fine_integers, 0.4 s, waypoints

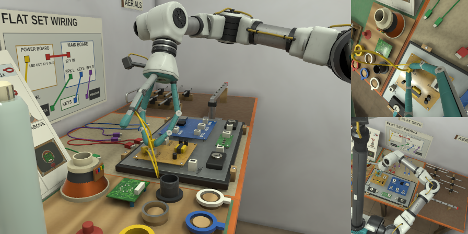R 569 123 806, -2 41 -91, -1 -91 -41, 93, tips 0 -138 177, 10 1 200, -10 3 200. Base. Camera 321 669 1042, 32 -90 -29, -94 -33 1
56881,12349,80567,-27170,124,254,9274,0,-13808,17697,956,115,19979,-1019,290,20024,0,0,0

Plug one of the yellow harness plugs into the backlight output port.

56876,12175,80405,-27562,130,155,9065,0,-13823,17685,-790,229,19457,806,344,19470,4,52,4
